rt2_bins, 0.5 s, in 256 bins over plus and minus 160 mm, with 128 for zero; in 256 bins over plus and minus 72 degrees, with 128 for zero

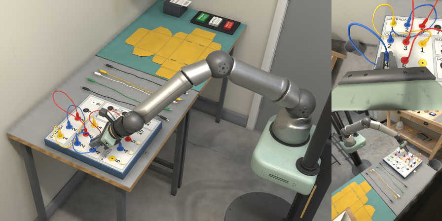R 697 444 87, 70 16 -70, 22 -98 0, 11. Camera -1 1363 1284, 30 -68 -67, -89 -45 6

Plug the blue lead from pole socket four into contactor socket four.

0 128 127 115 128 127 128 255
